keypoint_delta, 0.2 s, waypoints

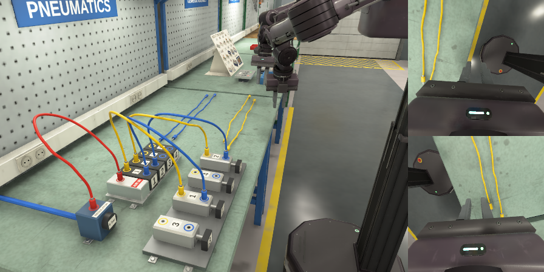R 275 380 1381, -7 99 -15, -86 2 51, 22. L 288 383 1072, 7 97 24, 99 -4 -11, 22. Base. Camera 510, 0 43 90, 100 0 0

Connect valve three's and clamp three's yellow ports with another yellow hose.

R494499499508502511507502510 L489500498498502489498501491 B500500500
